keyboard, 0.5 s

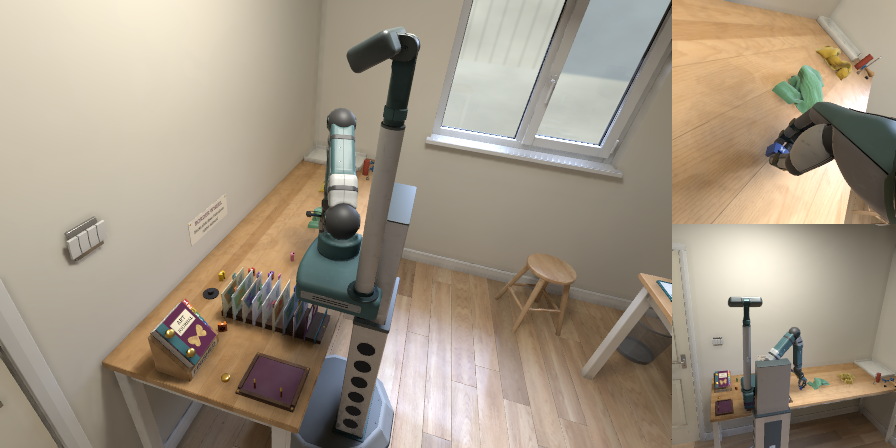R 18 924 1334, -8 98 -16, 4 17 99, 9, tips 15 34 124, 21 59 125, 4 59 125. Base. Camera 967, 5 53 84, 100 -9 0

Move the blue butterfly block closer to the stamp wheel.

> f9 k1 e1 x9
